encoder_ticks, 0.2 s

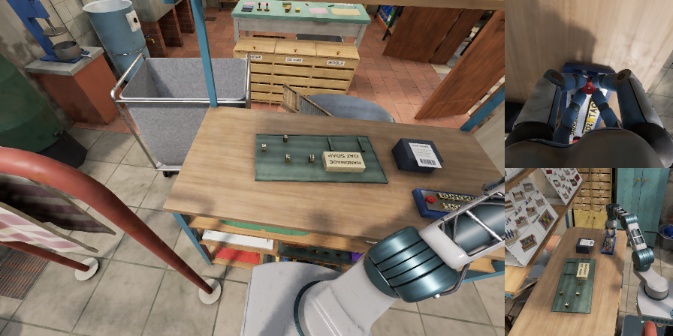R joints 50 7 47 57 -1 76 158, 437 -548 57, 0 1 -100, -82 57 1, 20, tips 0 -19 157, 19 0 157, 0 20 157, -20 0 157. Torso joints 547. Base. Camera 14 174 651, 60 9 -79, 15 -99 0
2617,2132,2578,2700,2042,2918,3846,20,0,-19,157,19,0,157,0,20,157,-20,0,157,547,0,0,2048

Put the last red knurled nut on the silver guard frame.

2625,2121,2578,2699,2051,2915,3773,20,0,-20,157,20,0,157,0,21,157,-21,0,157,547,0,0,2048
